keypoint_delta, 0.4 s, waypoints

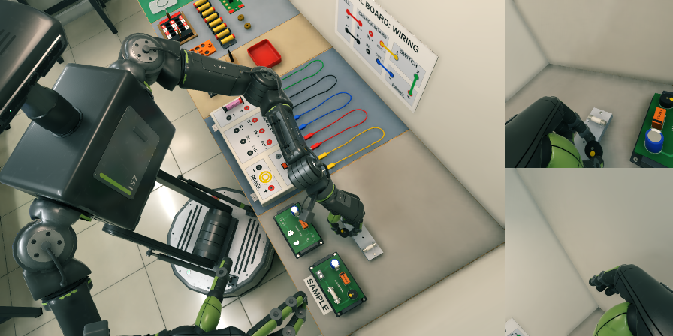R -84 471 44, 46 39 80, 89 -13 -44, 96, tips 15 -12 123, 21 106 124, 4 106 125, -13 107 122, -28 104 102. L 68 884 206, -6 95 -32, -98 0 21, 8, tips 15 -30 124, 16 -62 126, 7 -45 62, -10 -42 56, -22 -42 51. Camera 1749, -18 89 41, 98 20 0

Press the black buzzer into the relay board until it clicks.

R500500500500500500500500500 L448494498532500492517499508t502484495i502517494m500500500r499500500l500500500
